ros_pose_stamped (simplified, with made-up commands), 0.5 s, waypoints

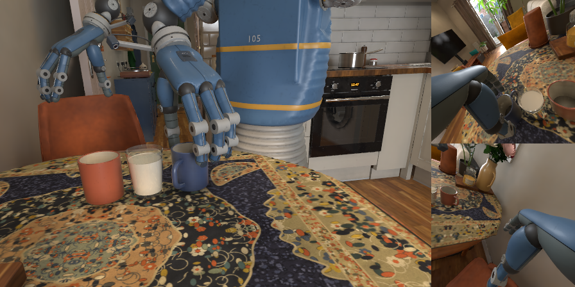R 681 -337 173, 5 1 -100, 100 0 5, 154, tips 26 -17 196, 37 167 198, 7 168 200, -22 168 194. L 744 162 91, 2 5 -100, -35 -94 -5, 112, tips 26 -6 198, 37 -144 200, 7 -144 200, -22 -145 194. Camera 1172 543 276, -77 -56 -30, -58 81 -3
right_pose: {position: {x: 0.6809, y: -0.3375, z: 0.1726}, orientation: {x: 0.706, y: 0.707, z: 0.020, w: 0.016}}
right_gripper: {position: 0.1536}
right_thumb: {thumb_x: 0.0263, thumb_y: -0.0173, thumb_z: 0.1964}
right_index: {index_x: 0.0371, index_y: 0.1671, index_z: 0.1985}
right_middle: {middle_x: 0.0070, middle_y: 0.1679, middle_z: 0.1996}
right_ring: {ring_x: -0.0221, ring_y: 0.1685, ring_z: 0.1937}
left_pose: {position: {x: 0.7442, y: 0.1616, z: 0.0914}, orientation: {x: -0.984, y: 0.176, z: -0.008, w: 0.025}}
left_gripper: {position: 0.1123}
left_thumb: {thumb_x: 0.0264, thumb_y: -0.0061, thumb_z: 0.1982}
left_index: {index_x: 0.0373, index_y: -0.1443, index_z: 0.1999}
left_middle: {middle_x: 0.0069, middle_y: -0.1443, middle_z: 0.1997}
left_ring: {ring_x: -0.0220, ring_y: -0.1453, ring_z: 0.1940}

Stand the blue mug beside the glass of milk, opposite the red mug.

right_pose: {position: {x: 0.6808, y: -0.3376, z: 0.1728}, orientation: {x: 0.706, y: 0.707, z: 0.020, w: 0.017}}
right_index: {index_x: 0.0371, index_y: 0.1670, index_z: 0.1985}
right_middle: {middle_x: 0.0070, middle_y: 0.1678, middle_z: 0.1996}
right_ring: {ring_x: -0.0221, ring_y: 0.1684, ring_z: 0.1937}
left_pose: {position: {x: 0.6902, y: 0.2064, z: 0.1819}, orientation: {x: -0.984, y: 0.176, z: -0.005, w: 0.024}}
left_gripper: {position: 0.1199}
left_thumb: {thumb_x: 0.0264, thumb_y: -0.0021, thumb_z: 0.1981}
left_index: {index_x: 0.0372, index_y: -0.1478, index_z: 0.1998}
left_middle: {middle_x: 0.0070, middle_y: -0.1480, middle_z: 0.1996}
left_ring: {ring_x: -0.0220, ring_y: -0.1489, ring_z: 0.1939}
